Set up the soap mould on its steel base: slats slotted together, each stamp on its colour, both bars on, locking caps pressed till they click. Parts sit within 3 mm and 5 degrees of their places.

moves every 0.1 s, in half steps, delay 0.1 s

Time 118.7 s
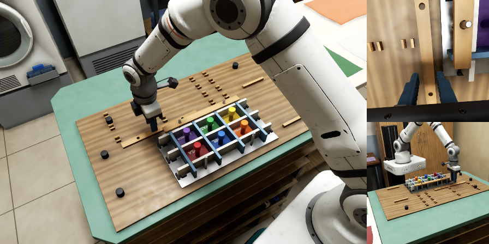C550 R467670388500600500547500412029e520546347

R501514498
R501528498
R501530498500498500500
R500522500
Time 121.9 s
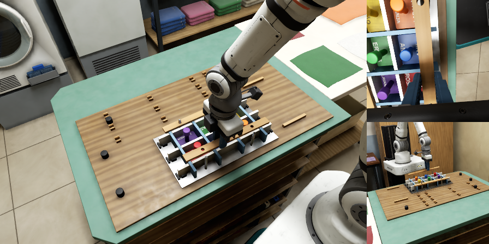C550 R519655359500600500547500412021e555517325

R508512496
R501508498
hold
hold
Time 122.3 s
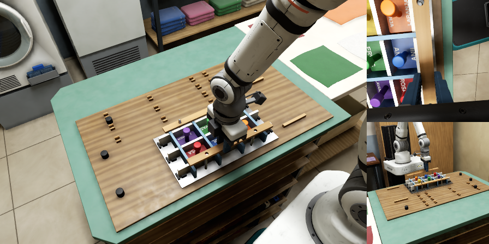C550 R520658358500600500547499412021e554518326

hold
R500504503
R500510503
R500516500
R501522498
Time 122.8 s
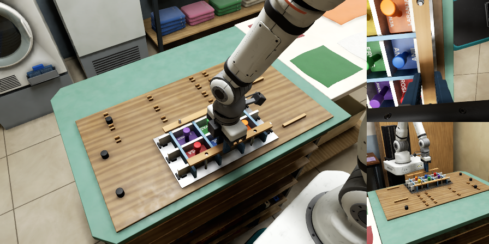C550 R520659358500600500547500412021e553518327

R500530500
R500534500
R500524500
hold
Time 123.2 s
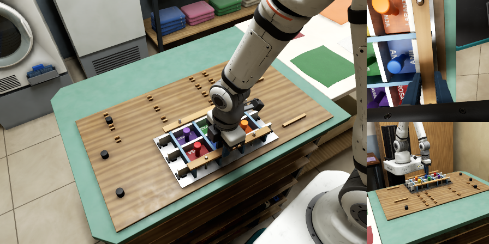C550 R520665358500600500547500412021e549521331

hold
R500504500500500500511
hold
hold
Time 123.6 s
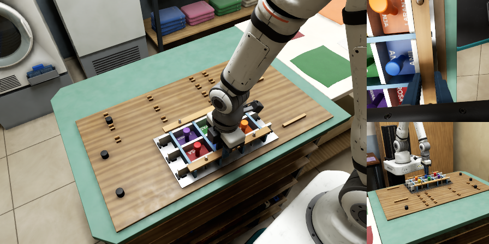C550 R520665358500600500547500412021e548521331

hold
R498494499
R497468498
R488442496500498500506
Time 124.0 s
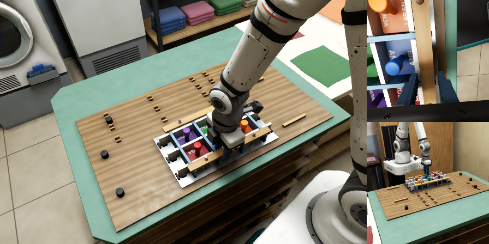C550 R520665358501600500547500412032e548522332

R463440486500486500500
R437454478500472500500
R421476473500466500500
R416490473500466500500
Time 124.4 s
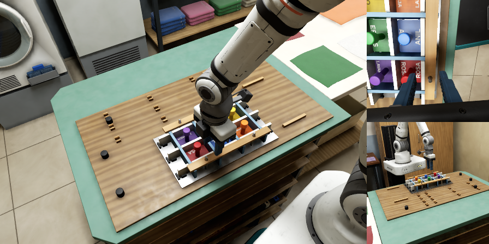C550 R510654355500600500559500419038e552518323

R415498472499464502500
R413500470499464502500
R415500472500464500500
R415500472500464500500
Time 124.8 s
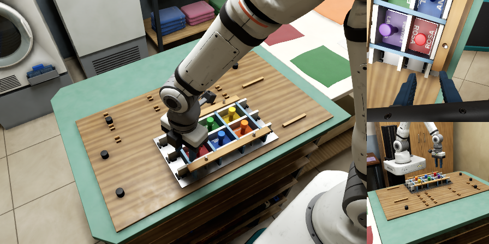C550 R492653349500600500578500437038e544520321

R415500472499464502500
R415500472499464502500
R416500470500464500500
R416500470500464500500
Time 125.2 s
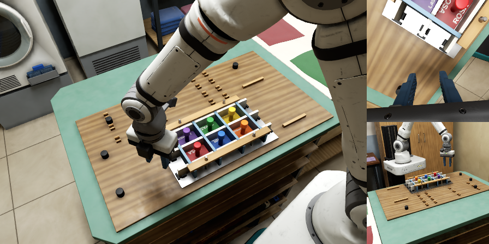C550 R474653343500600500592500461038e534525320

R415500472499464502500
R415504472499466502500
R421520473500468500500
R429538476500470500500
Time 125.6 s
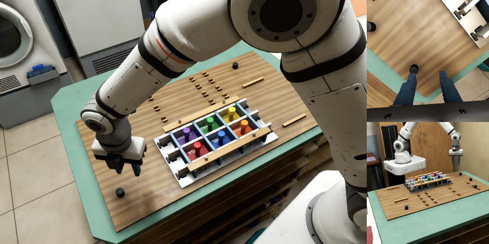C550 R455654337500600500599500486038e523531318

R454552485499482502500
R480556493499494502500
R496542499
R500524500
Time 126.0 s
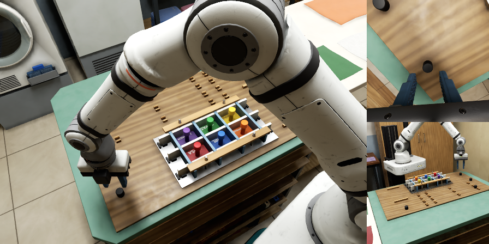C550 R447665334501600500600499497038e512540318

hold
R503502500
R500500500
hold
R500504500
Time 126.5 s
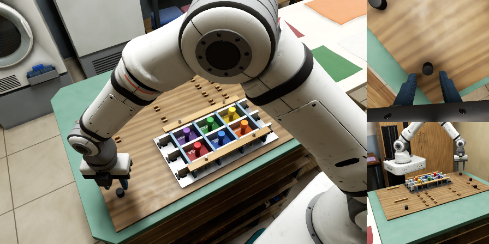C550 R447667334500600500600500497038e511541318

R501522498
R501540498
R501542498
R500532500
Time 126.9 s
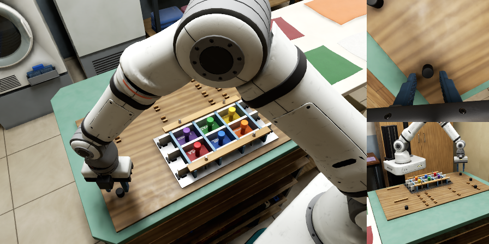C550 R447672334500600500600500497038e509544319

R501520498
R500512500
R500506500
hold
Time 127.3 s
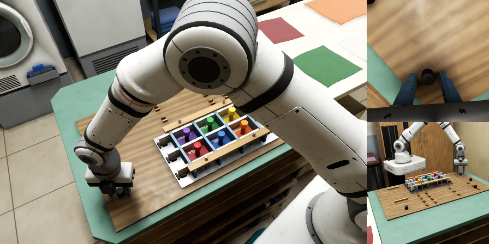C550 R447677334500600500600500497038e506546319

R500500500500500500472
hold
hold
hold
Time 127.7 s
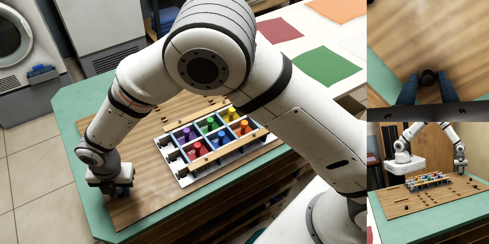C550 R447677334500600500600500497029e506547319

hold
hold
R500496500
R501474498
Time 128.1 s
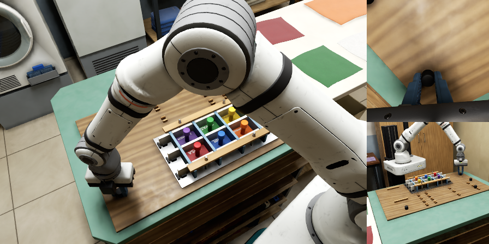C550 R447677334500600500600500497020e506547319

R503448500
R503422500
R506408502
R529414508
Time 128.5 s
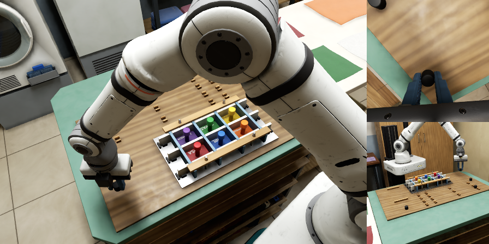C550 R448665334500600500600500497020e511541318

R559430517
R582458526
R594482530
R598496530501500498500
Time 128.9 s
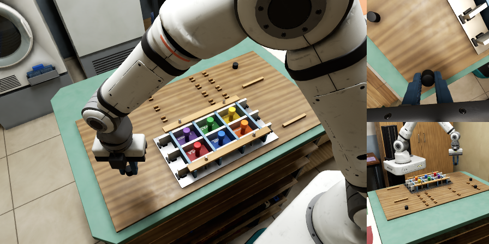C550 R461652338500600499600500497020e524530317

R601500530
R601500530
R601500530
R601500530
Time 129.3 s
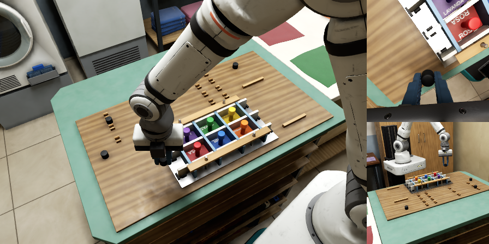C550 R483652344500600500600500497020e537523319

R600500529
R586500527
R573502522
R548504515
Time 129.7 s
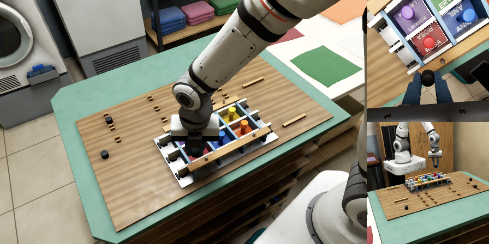C550 R502652350500600500600500497020e549518320

R529504508
R514504505
R506502502
R502500501
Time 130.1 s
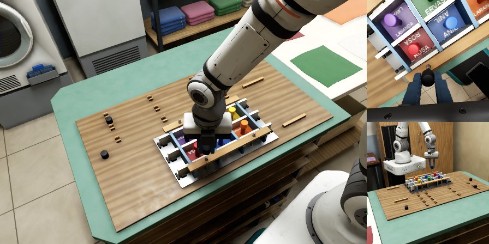C550 R508653352500600500600500497020e552517321

hold
hold
R500520500
R501536498
R500536500
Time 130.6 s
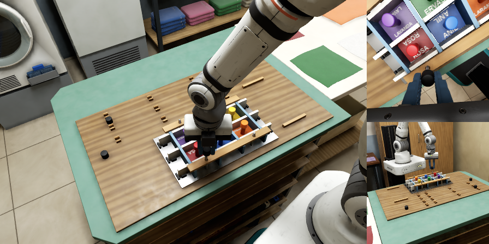C550 R509656352500600500600500497020e551518322

R500526500
R501520498
R500518500
R500518500
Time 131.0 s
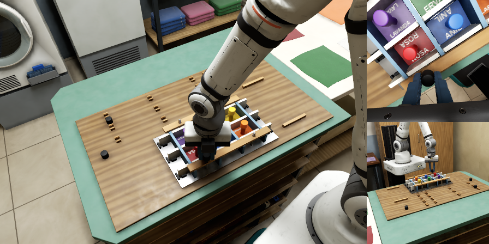C550 R508661352500600500600500497020e546520325

R500516500
R500512500
hold
R500502500
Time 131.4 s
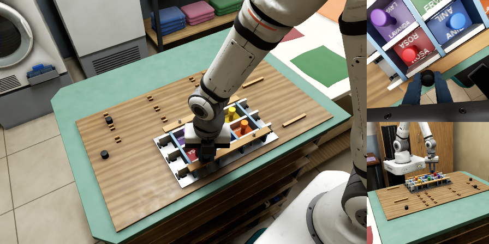C550 R508662352500600500600500497020e544521326

R500494500
R500492500
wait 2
R500490500500500500514
hold
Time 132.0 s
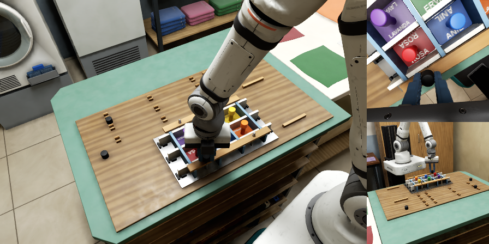C550 R508662352500600500600500497020e544521326

hold
hold
hold
hold
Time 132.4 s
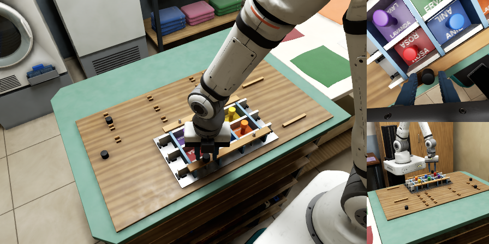C550 R508661352500600500600500497034e545521325

R492486501
R472462505500498500500
R441454510500494500504
R414468515500490500500
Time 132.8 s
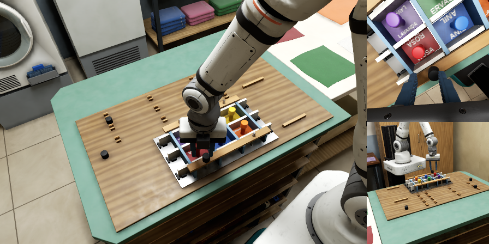C550 R504656352500600500600500498034e547520324

R396486519500490500500
R387496521500490500500
R387498521500490500500
R390500520500488500500
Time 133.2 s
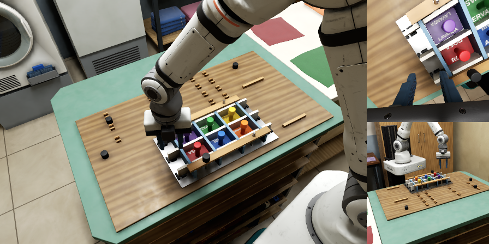C550 R482653357501600500600499506038e538524325

R390500520500488503500
R387500521500490503500
R388498519500490500500
R390500520500488500500
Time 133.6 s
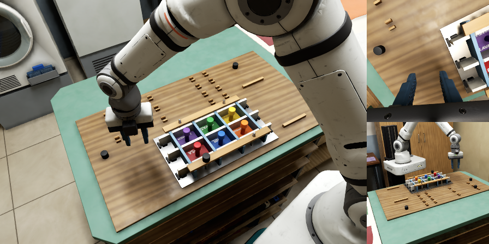C550 R458653361501600500599500514038e524533329

R390508520500488503500
R393520520500490503500
R415540516500492500500
R450560509
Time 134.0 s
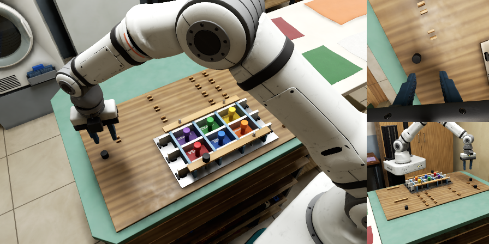C550 R435656365500600500598500522038e510547332

R480558503
R496538502500500503500
R500518500
R500506500
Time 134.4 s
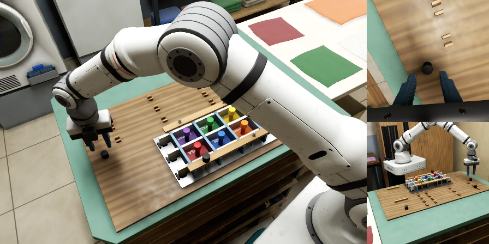C550 R430667366501600500597500523038e503558334

hold
hold
R501522498
R500542497
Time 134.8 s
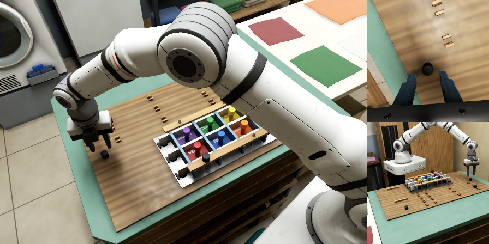C550 R430667366500600500597500523038e503558335

R500546497
R500534500
R501522498
R500514500
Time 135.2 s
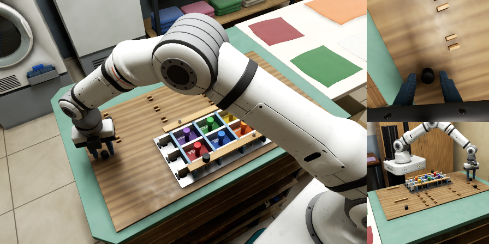C550 R430676366500600500597500523038e500562335

R500506500
hold
R500498500500500500472
hold
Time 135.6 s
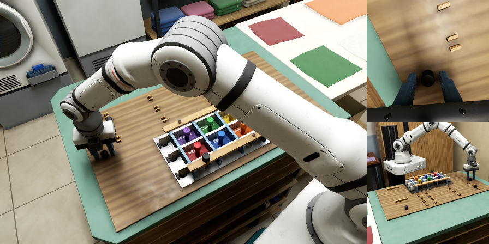C550 R430677366500600500597500523038e500563336

hold
hold
hold
hold
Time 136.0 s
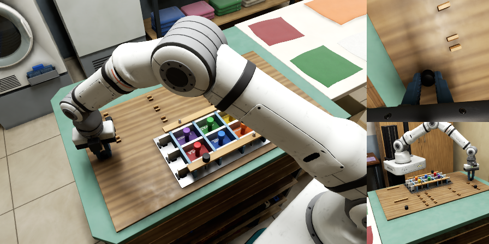C550 R430677366500600500597500523021e500563336

R501496498
R503476500
R502448501
R502422501
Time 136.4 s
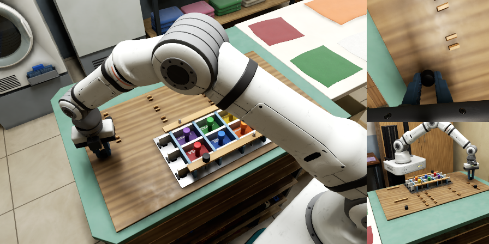C550 R430674366500600500597500523020e500562335

R504408501
R529412508
R555428519
R578456528
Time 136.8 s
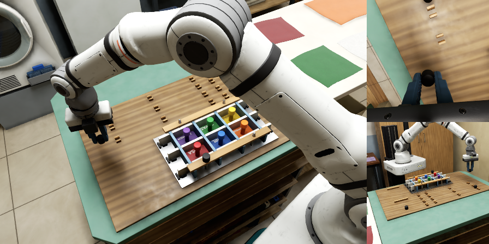C550 R434656367500600500597500523020e507552334

R593482531
R599496533
R599498536
R599500536
